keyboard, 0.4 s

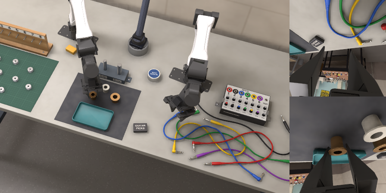R -142 1535 1029, 12 87 -49, 98 -2 20, 34. L 222 1461 895, -41 87 -28, 60 3 -80, 54. Camera 1562, 5 83 56, 100 -6 0

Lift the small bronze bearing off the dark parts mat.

R> a4 r40 s10 i1 e3 l10 x10 L> a21 r32 w9 k2 e1 j11
